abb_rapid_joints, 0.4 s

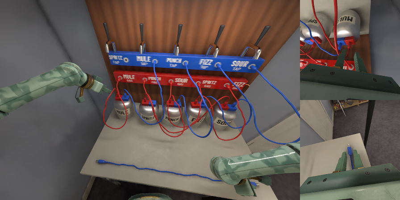R joints 71 59 -131 126 94 -137 60, 195 -440 52, -12 -79 -60, -99 15 1, 21. L joints 80 54 -75 99 93 -67 29, 589 233 256, 50 -33 -80, 56 83 1, 27. Torso joints 375. Base. Camera 136 -1 616, 72 -1 -69, -2 -100 0
T_ROB_R: MoveAbsJ [70.5,59.2,-130.6,126.0,93.6,-137.0,59.7], vmax, fine, tool0;
T_ROB_R: g_MoveTo 20.6;
T_ROB_L: MoveAbsJ [79.8,54.0,-74.6,98.6,93.0,-67.4,29.0], vmax, fine, tool0;
T_ROB_L: g_MoveTo 27.3;
Set_torso [374.8];
Set_base [0.0,0.0,0.0];

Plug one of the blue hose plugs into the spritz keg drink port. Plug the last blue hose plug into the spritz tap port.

T_ROB_R: MoveAbsJ [70.5,59.3,-130.5,126.0,93.5,-136.9,59.5], vmax, fine, tool0;
T_ROB_L: MoveAbsJ [90.1,62.2,-73.4,109.8,111.0,-86.1,30.7], vmax, fine, tool0;
Set_base [0.1,0.0,0.0];
